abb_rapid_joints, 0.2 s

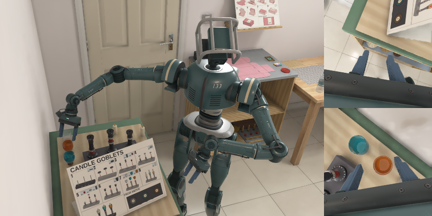R joints 61 77 -71 59 -77 54 -30, 498 -630 978, 45 5 -89, 10 -99 0, 73. L joints 59 41 -75 117 -132 71 39, 456 73 975, 40 -30 -86, -59 -81 1, 42. Torso joints 485. Base. Camera 1506 424 2115, -75 -36 -56, -45 89 3
T_ROB_R: MoveAbsJ [61.0,76.7,-71.0,59.2,-77.4,54.5,-29.8], vmax, fine, tool0;
T_ROB_R: g_MoveTo 72.5;
T_ROB_L: MoveAbsJ [59.1,40.7,-75.3,117.3,-131.5,70.6,39.2], vmax, fine, tool0;
T_ROB_L: g_MoveTo 41.5;
Set_torso [485.2];
Set_base [0.0,0.0,0.0];

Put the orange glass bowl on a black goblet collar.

T_ROB_R: MoveAbsJ [57.9,76.5,-70.3,56.9,-72.4,51.3,-36.5], vmax, fine, tool0;
Set_base [-0.1,-0.1,0.0];
